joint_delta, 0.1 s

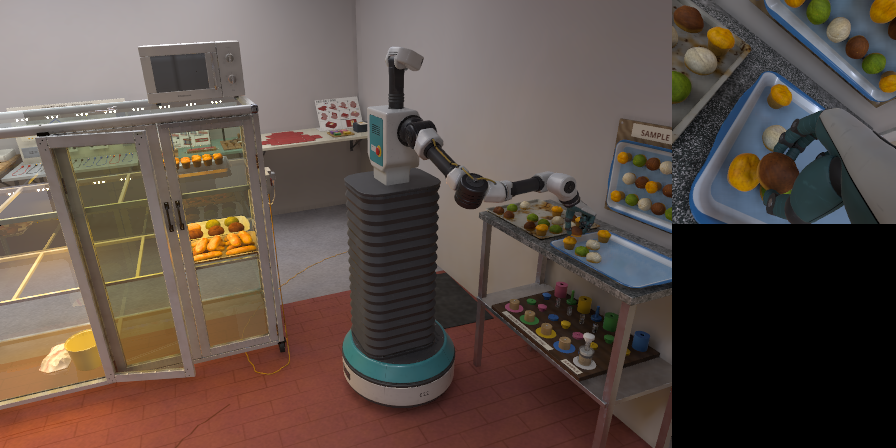R joints 2 64 91 61 -55 5, 457 -557 84, 0 1 -100, 100 -6 0, 37, tips 15 20 124, 24 72 125, 6 72 125, -10 42 59, -22 41 53. Torso joints 394. Base. Camera -850 -1792 807, 28 88 -38, 95 -32 -5

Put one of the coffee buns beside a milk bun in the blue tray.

R556478404454492523485t500505499i499498500m500498500r500500500l500500500 B500500500
